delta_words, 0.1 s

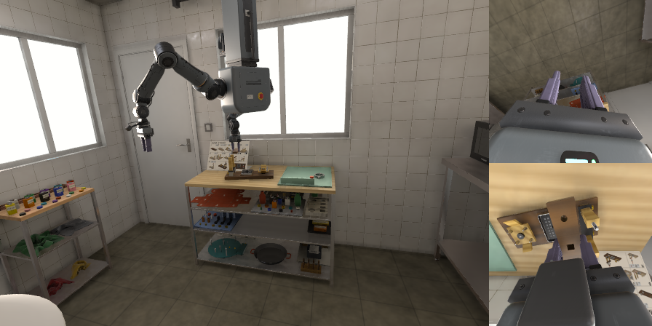R -97 408 2019, 0 100 0, -99 0 12, 36. L -567 240 1380, 0 100 0, -68 0 74, 40. Base. Camera 655, -2 25 97, 100 7 0

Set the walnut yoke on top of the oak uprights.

R left 3 away 3 tipaway 0 close 10 B500500500
